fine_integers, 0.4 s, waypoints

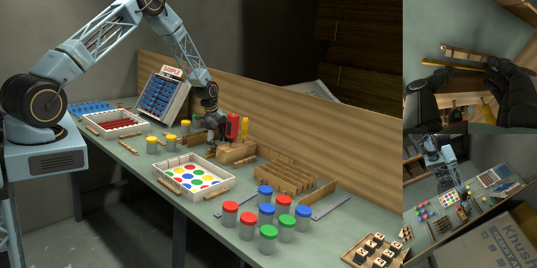R 835 195 56, 34 -4 -94, 84 46 29, 71, tips 0 -49 176, 30 46 178, 0 45 178, -30 46 178. Base. Camera 17 -1020 672, 47 80 -37, 87 -48 6
83462,19512,5619,14776,23991,2108,7140,0,-4943,17552,3034,4551,17818,0,4527,17807,-3034,4563,17824,0,0,0

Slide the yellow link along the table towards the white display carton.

81780,19068,4998,14752,23906,2265,7633,0,-5443,17652,3034,4501,17815,0,4477,17803,-3034,4594,17825,3,0,-5
